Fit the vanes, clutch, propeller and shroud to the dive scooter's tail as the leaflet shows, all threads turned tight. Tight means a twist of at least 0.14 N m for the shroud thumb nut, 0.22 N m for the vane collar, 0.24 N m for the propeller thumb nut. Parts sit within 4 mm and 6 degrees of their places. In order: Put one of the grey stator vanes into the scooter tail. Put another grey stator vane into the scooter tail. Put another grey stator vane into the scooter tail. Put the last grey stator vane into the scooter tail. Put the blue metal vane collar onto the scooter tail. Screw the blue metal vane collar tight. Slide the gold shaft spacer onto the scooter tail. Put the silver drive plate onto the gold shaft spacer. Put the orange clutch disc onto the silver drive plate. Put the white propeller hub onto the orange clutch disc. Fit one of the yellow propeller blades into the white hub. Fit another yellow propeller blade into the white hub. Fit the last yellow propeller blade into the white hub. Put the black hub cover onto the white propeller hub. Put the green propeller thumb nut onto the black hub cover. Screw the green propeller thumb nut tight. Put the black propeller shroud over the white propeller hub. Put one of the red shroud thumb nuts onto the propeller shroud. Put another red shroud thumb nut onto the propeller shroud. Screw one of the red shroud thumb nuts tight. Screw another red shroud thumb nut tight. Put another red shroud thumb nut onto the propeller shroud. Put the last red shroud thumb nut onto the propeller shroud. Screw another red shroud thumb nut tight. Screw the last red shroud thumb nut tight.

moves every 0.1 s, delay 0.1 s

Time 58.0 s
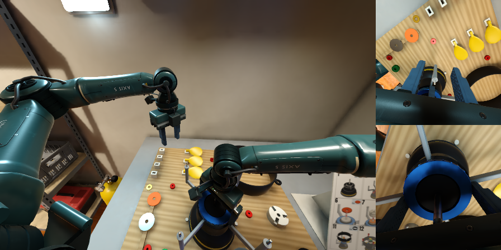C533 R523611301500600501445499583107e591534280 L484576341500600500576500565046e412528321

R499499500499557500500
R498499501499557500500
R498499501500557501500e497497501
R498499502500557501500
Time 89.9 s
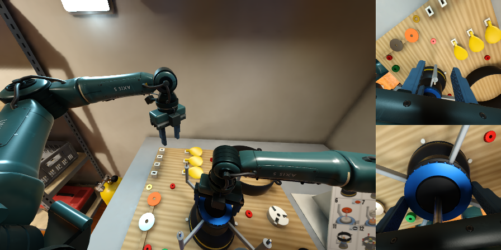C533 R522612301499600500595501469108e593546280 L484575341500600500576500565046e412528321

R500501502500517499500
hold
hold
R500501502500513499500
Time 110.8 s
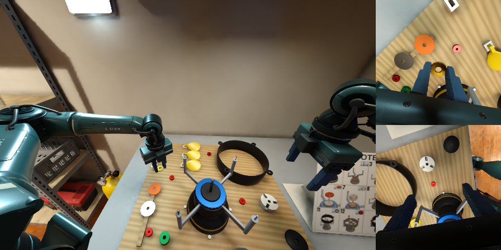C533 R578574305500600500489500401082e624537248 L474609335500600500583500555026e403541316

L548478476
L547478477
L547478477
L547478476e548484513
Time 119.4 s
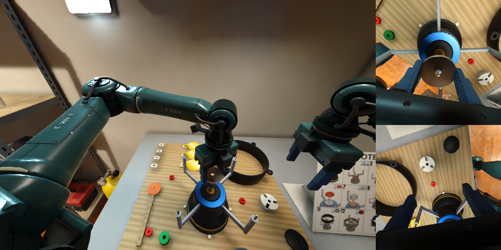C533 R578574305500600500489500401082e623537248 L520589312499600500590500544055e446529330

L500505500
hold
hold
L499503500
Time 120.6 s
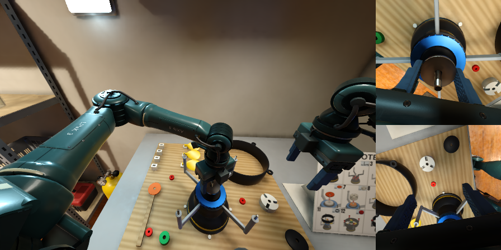C533 R578574305500600500489500401082e623537248 L520606312500600500590500544055e448537331

L500511500
L500505500
L500503500500500500511
hold
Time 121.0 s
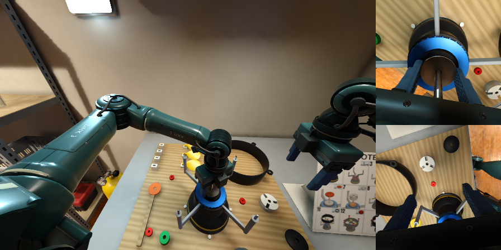C533 R578574305500600500489500401082e624537248 L520609312500600500590500544055e449540331

hold
hold
hold
hold
L495487500
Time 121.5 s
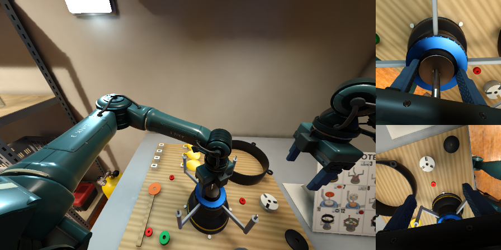C533 R578574305500600500489500401082e623537248 L521609312500600500590500544065e449540331

L490472501500500500503
L477473508
L461486513e457491495
L452500516e449496491
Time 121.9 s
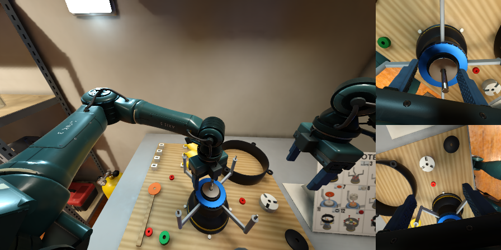C533 R578574305500600500489500401082e623537248 L513600315500600501590500544068e442536331

L450511517500500501503
L450515517
L450515517
L449516517
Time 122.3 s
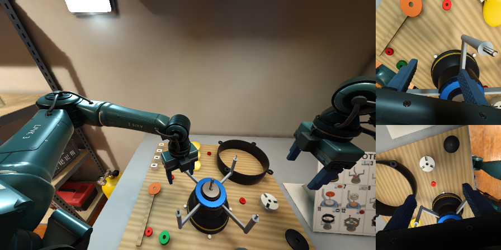C533 R578574305500600500489500401082e623537248 L491604322500600500590500544071e420536325

L450517516500500500504
L453523516e462507474
L459531514
L469541511
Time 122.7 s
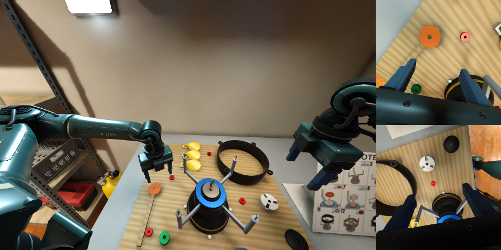C533 R578575305500600500489500401082e624538248 L470614329500600500590500544075e400542314

L480547507
L490543503
L497534501
L500518500
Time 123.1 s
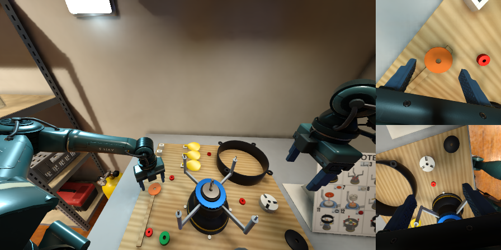C533 R578575305500600500489500401082e624537248 L462633332500600500590500544075e396548311

L500506500
hold
hold
L500504500500500500493
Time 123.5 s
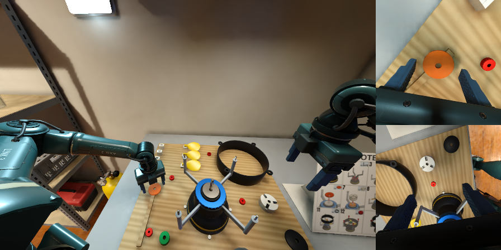C533 R578575305500600500489500401082e624537248 L462636332500600500590500544075e397550311

L500509500500500500491
L500512500
L500511500
L500507500
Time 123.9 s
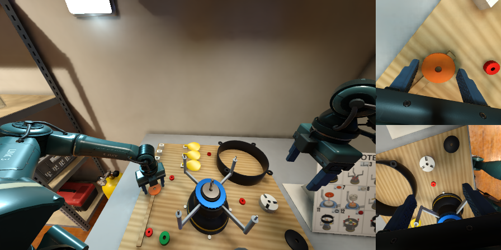C533 R578575305500600500489500401082e624537248 L462640332500600500590500544066e398551312

hold
hold
L500500500500500500480
hold
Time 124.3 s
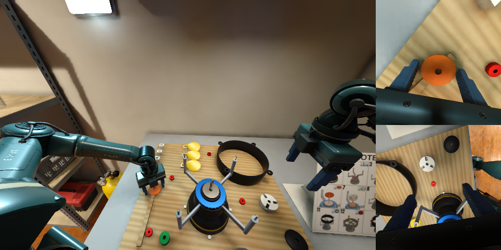C533 R578575305500600500489500401082e624537248 L462641332500600500590500544066e398552312

hold
hold
hold
hold
L502482499e497490499
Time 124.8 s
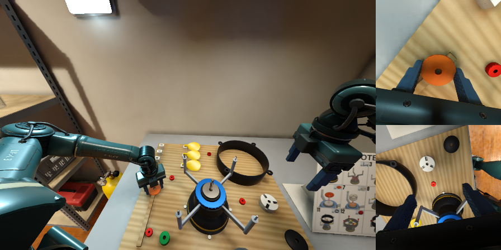C533 R578575305500600500489500401082e624537248 L462641332500600500590500544055e398552312

L505464498
L512454496
L522451493
L533456489
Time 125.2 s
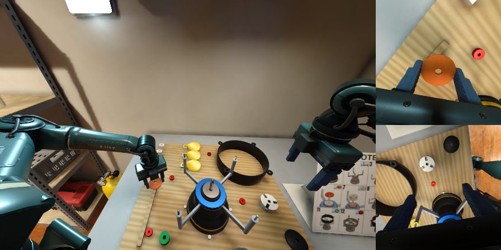C533 R578575305500600500489500401082e624537248 L466625331500600500590500544055e397546312

Re500499500 L541462486e528485521
L545466485
L546468484
L547469484
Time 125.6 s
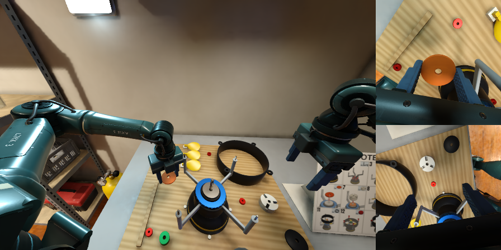C533 R578575305500600500489500401082e623537248 L484608324500600500590500544055e408540320

L548469485
L547469484e547481514
L547469484
L547472484
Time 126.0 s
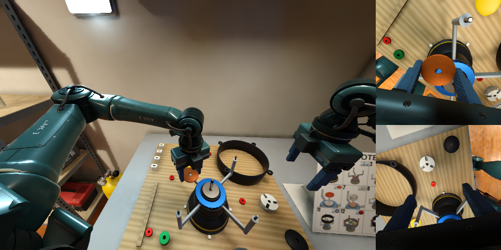C533 R578575305500600500489500401082e624537248 L505594317499600500590500544055e428533328

L543478485
L528496491
L512512497
L503512500
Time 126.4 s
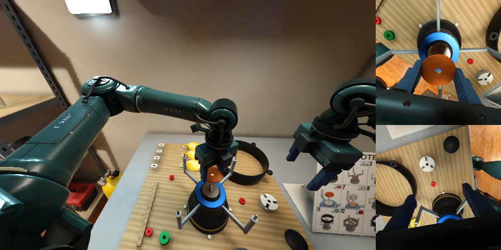C533 R578575305500600500489500401082e623537248 L520589312499600500590501544055e446528330

L500505500
hold
hold
L500503500
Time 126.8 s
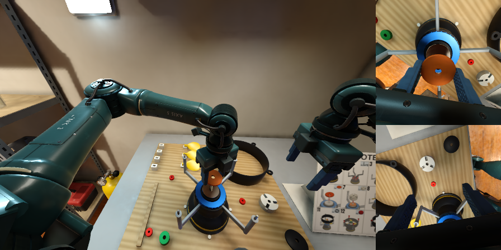C533 R578575305500600500489500401082e623537248 L520591312500600500590500544055e448530330

L500506500
L500509500
L500511500
L500517500
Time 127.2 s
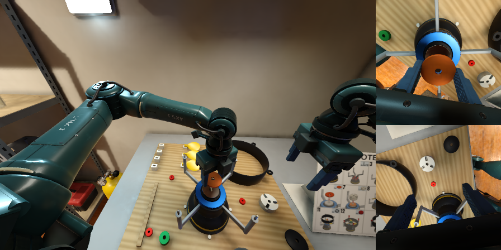C533 R578575305500600500489500401082e624537248 L520594312500600500590500544055e448531330

L500522500
L500524500
L500523500
L500517500
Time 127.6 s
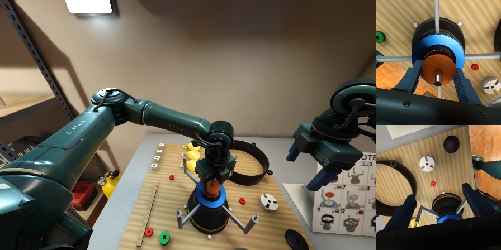C533 R578575305500600500489500401082e624537248 L520604312500600500590500544055e448536331

L500510500
L500505500
L500503500500500500511
hold
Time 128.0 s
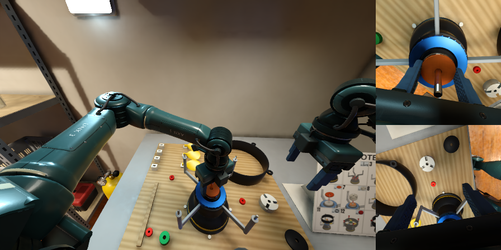C533 R578575305500600500489500401082e624537248 L520607312500600500590500544055e449539331

hold
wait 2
L500499500
hold
hold
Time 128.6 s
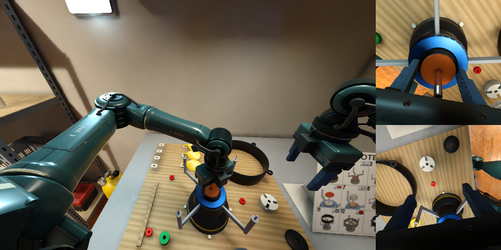C533 R578575305500600500489500401082e623537248 L520608312500600500590500544066e449539331

hold
R503517505500489500500 L497483503500504500500
R506535511500477500500 L492467507500510500492e488480498
R509548515500470500500 L484468516500521500500
R509554516500468500500 L476476524500532500488
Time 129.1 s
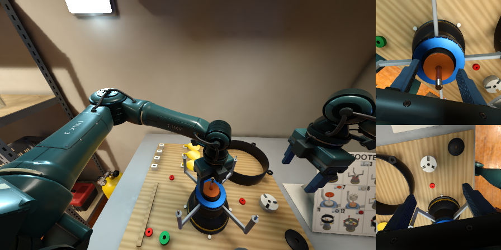C533 R580582308500600500506500400082e624540248 L518601314500600500593500537064e446535331

R508558515500470500500 L472482528500536500500
R507559513501474500500 L472484528500537500494
R506559509501481500500 L473485527500537501500
R504559506501487500500 L473484527500537501494
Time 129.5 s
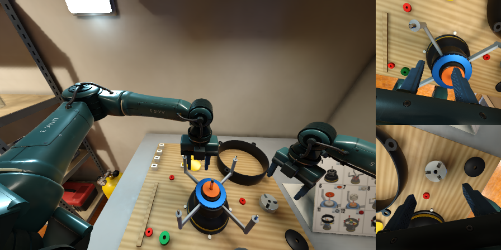C533 R583607314500600500549500413082e622551250 L507591325500600500599500487046e432532329

R502550503501493500500 L472485527500537500500
R500538501 L472485528500538500493
R500521500 L472485527500538500500e481496492
L473485527500537500494
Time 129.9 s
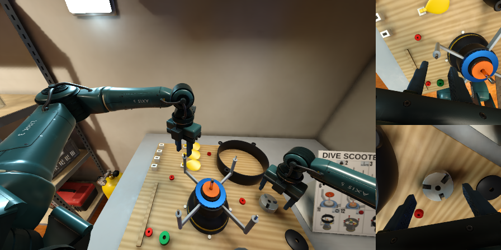C533 R584629316500600500560500420082e620561251 L495584337500600500576500435033e421532325

L472485527500537500500
L473485527500536500497
L477487523501531500500
L483490517501524500500
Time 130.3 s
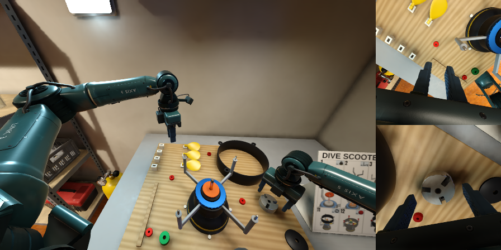C533 R585631316500600501559500420082e620561251 L483578349500600500530499405024e414532322

L491494509500514501500
L497499503
hold
hold
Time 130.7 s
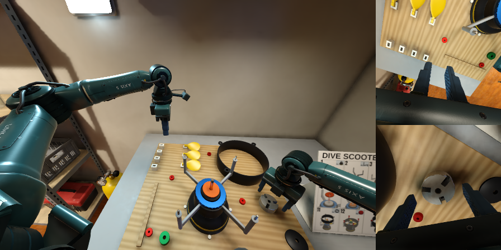C533 R585631316500600501559501420082e620561251 L478575354499600500508500400024e412532321

R499508500500500500491
R499517500
R499520499 L501500500
R499518500
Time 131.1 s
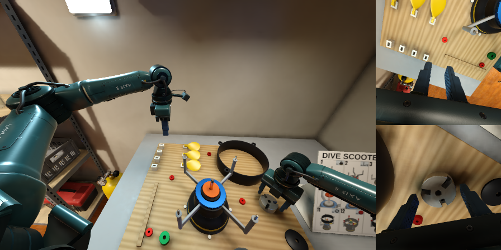C533 R584634316500600501559500419073e619563251 L478575354499600500508500400024e412532321

R499511500
hold
hold
R500499500500500500480
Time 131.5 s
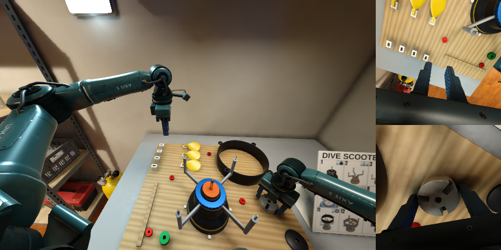C533 R584639316500600500559500420073e618565251 L479575354499600500508500400024e412532321

hold
hold
hold
hold
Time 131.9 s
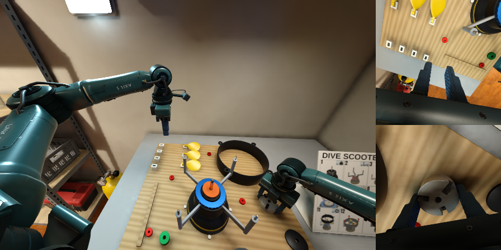C533 R584639316500600500559500420063e618565251 L479575354499600500508500400024e412532321

hold
R500482500
R499462500e507480499
R495448500500499500500
R488444499
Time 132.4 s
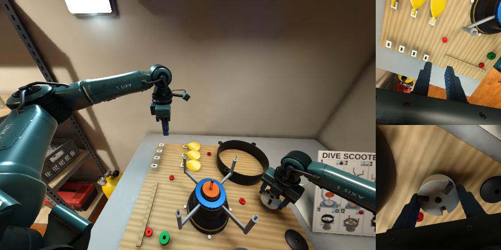C533 R583628316500600501560501420063e620561251 L479575354499600500508500400024e412531321

R480444499499499500500
R471448498499498500500
R461455497500497500500
R454461497500496500500
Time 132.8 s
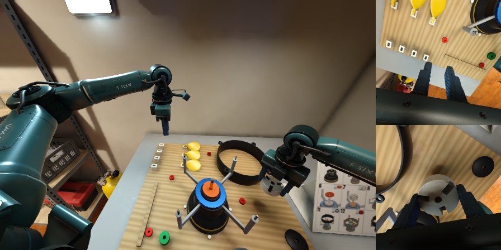C533 R573604315500600500562500421063e619551254 L479575354499600500508500400024e412531321

R449469497499496500500
R444476497499495500500
R443481497500495500500
R442484496500496500500
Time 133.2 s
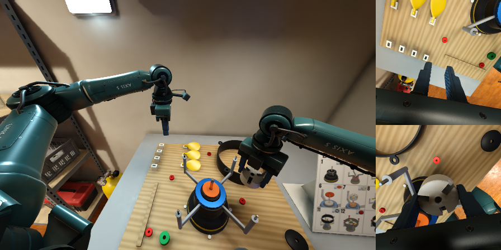C533 R549591314500600500567500426063e610546267 L479575354499600500508500400024e412531321

R442484496500496500500e462487529 Le500500500
R444485497500496501500
R458495498500497501500
R475505498500498501500
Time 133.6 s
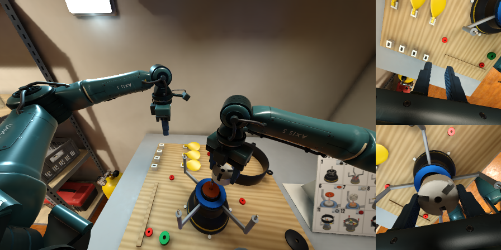C533 R525585312500600500571500430063e594541279 L479575354499600500508500400024e412532321

R490506499
R498502500
hold
hold
R500503500
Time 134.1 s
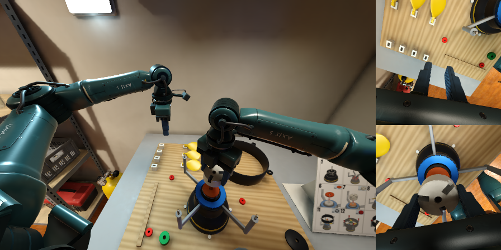C533 R521587312500600500572500431063e589542282 L479575354499600500508500400024e412532321

R500506501
R500508501
R500509500
R500515500
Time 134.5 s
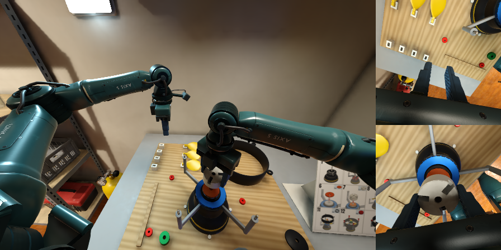C533 R521590312500600500572500431063e589543282 L479575354499600500508500400024e412532321

R500520500
R500523500
R500522500
R501516500
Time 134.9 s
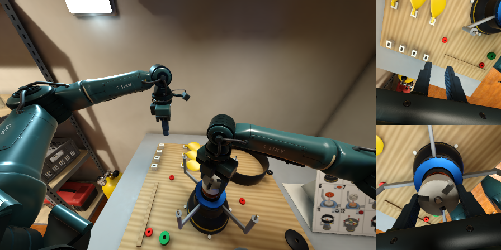C533 R521599312500600500572500431063e589547282 L479575354499600500508500400024e412532321

R500509500
hold
R500501500500500500510
hold
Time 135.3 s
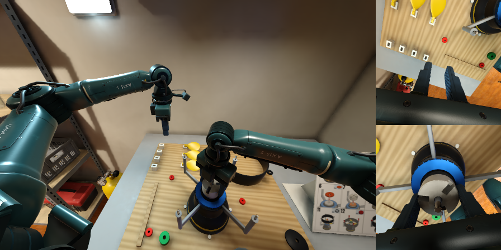C533 R521602312500600500572500431063e589550282 L479575354499600500508500400024e412532321

hold
hold
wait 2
R500488500
R502475500
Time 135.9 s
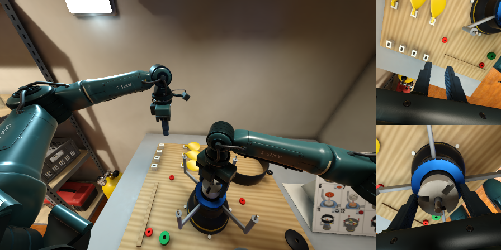C533 R521602312500600500572500431073e589550282 L479575354499600500508500400024e412532321

R512466500
R525463500500500500504
R540467501
R551474501500500500506
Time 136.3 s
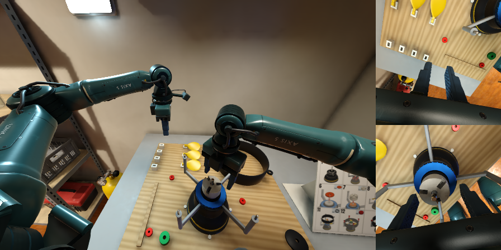C533 R526589312500600500572500431074e594543280 L479575354499600500508500400024e412532321

R556477500
R554478500
R546481501e526484474
R535486501500500499500e517482480
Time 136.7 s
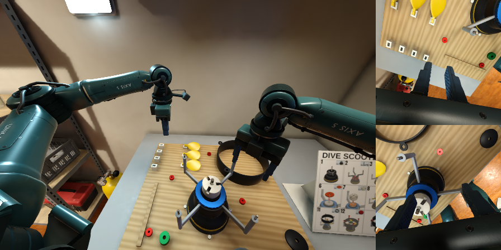C533 R550578312499600500572501431080e609538268 L479575354499600500508500400024e412532321

R519492500
R506498500
hold
hold
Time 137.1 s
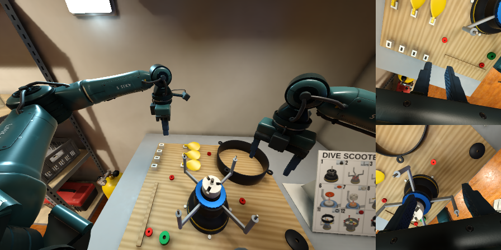C533 R559574312500600501572501431080e613534262 L479575354499600500508500400024e412531321

hold
hold
B503498495
B510493481
B518487464
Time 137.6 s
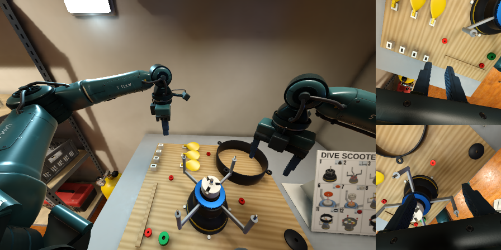C533 R559574312500600501572500431080e613534263 L479575354500600500508500400024e412532321

L503500501500500500500 B522483453
B521484455
B515489468
hold
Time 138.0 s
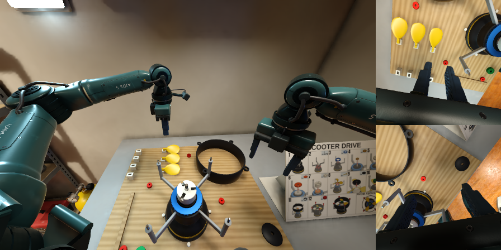C533 R559574312500600500572501431080e611534263 L478575354499600500508500400024e409531319

L497500499
hold
hold
hold
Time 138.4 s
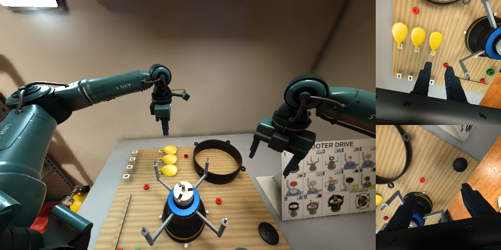C533 R559574312500600501572500431080e614534263 L479575354500600500508500400024e412532321

hold
hold
L488511501500500501500
L476523502500500502500
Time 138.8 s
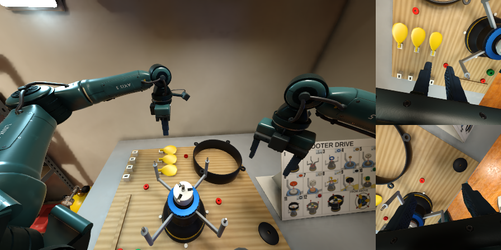C533 R559574312500600501572500431080e613534262 L478575354500600500508500400024e412532321

L471533502500500503500
L472541501500500503500
L477546501500500502500
L484549501500500502500
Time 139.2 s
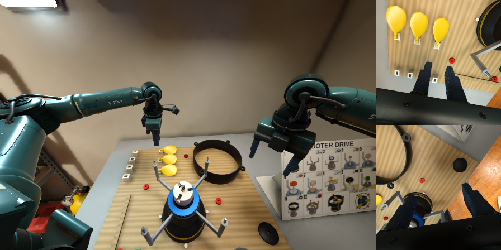C533 R559574312500600501572500431080e613534262 L466591355496600500508500400024e404537317

L492551501
L497552501e501513501
L499552500
L500550500
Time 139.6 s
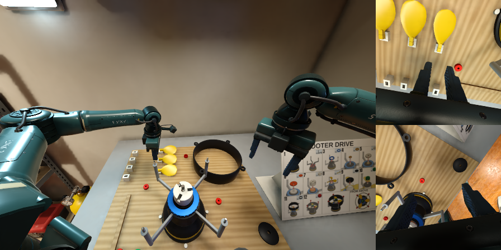C533 R559574312500600501572500431080e613534262 L463614355494600500508500400024e403544316

L500543500
L500533499
L500518500
hold
